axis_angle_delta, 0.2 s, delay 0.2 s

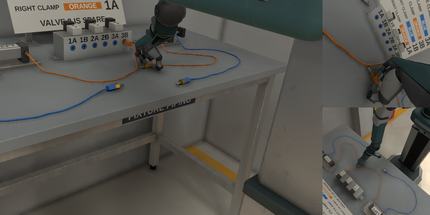R 551 -208 -2, 2 -36 -93, 100 5 0, 12, tips 17 28 107, 18 66 107, 6 44 74. Camera -226 462 358, 66 -62 -43, -65 -76 9

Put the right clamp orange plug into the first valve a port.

position: -0.1 0.0 -0.2; rotation: 0.32 0.71 0.63 0.2; gripper: 0.6; thumb: 0.0 0.2 0.0; index: 0.1 -0.8 0.0; middle: 0.0 0.0 0.0
